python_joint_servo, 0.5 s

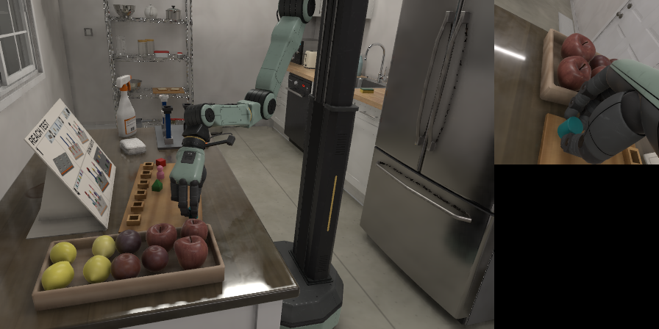R joints -44 30 71 17 -63 -26, 532 537 966, 3 6 -100, 38 92 7, 17, tips 20 36 149, 31 73 150, 8 70 150, -13 49 73. Torso joints 780. Base. Camera 609 1398 1462, -23 -89 -39, -97 23 4
arm.servo_j([-0.768, 0.520, 1.235, 0.294, -1.096, -0.458])
arm.gripper.move(0.017)
arm.move_thumb(0.020, 0.036, 0.149)
arm.move_index(0.031, 0.073, 0.150)
arm.move_middle(0.008, 0.070, 0.150)
arm.move_ring(-0.013, 0.049, 0.073)
torso.move(0.780)
base.move(0.000, 0.000, 0.000)

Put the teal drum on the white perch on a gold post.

arm.servo_j([-0.670, 0.404, 1.638, 0.308, -1.388, -0.422])
arm.gripper.move(0.001)
arm.move_thumb(0.021, 0.048, 0.145)
arm.move_index(0.029, 0.066, 0.148)
arm.move_middle(0.008, 0.065, 0.148)
arm.move_ring(-0.013, 0.051, 0.068)
